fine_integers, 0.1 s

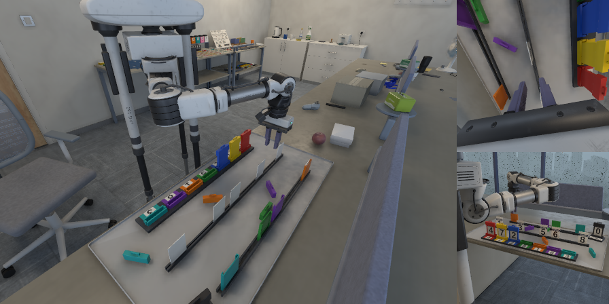R 630 294 150, -1 0 -100, -91 -41 1, 26. Base. Camera 1147 -172 567, -73 39 -56, 46 89 2
63021,29362,14984,26360,-16953,-116,2606,0,0,0

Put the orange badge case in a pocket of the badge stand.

66021,33558,14184,26385,-16967,2,2606,-14,7,0
